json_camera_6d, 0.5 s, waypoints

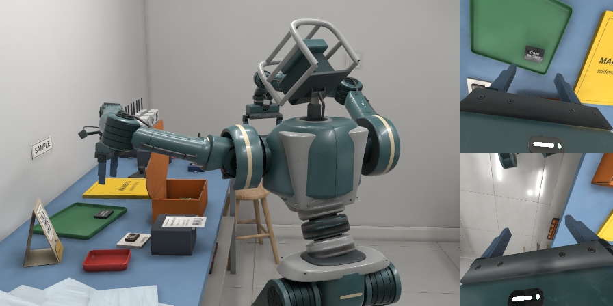R 116 -54 1796, 1 97 24, -95 8 -30, 110. L -391 76 1616, -11 96 25, 18 -23 96, 78. Base. Camera 590, -1 -97 -24
{"right": {"position": [0.116, -0.054, 1.796], "rotation": [0.308, 0.225, -0.924, -0.951, 0.080, -0.297], "gripper": 0.110}, "left": {"position": [-0.391, 0.076, 1.616], "rotation": [-0.977, -0.153, 0.146, 0.179, -0.226, 0.958], "gripper": 0.078}, "base": [0.000, 0.000, 0.000]}

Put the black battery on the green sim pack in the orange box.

{"right": {"position": [0.116, -0.054, 1.796], "rotation": [0.308, 0.225, -0.924, -0.951, 0.080, -0.297], "gripper": 0.110}, "left": {"position": [-0.409, 0.149, 1.630], "rotation": [-0.976, -0.157, 0.148, 0.182, -0.228, 0.957], "gripper": 0.078}, "base": [0.000, 0.000, 0.000]}
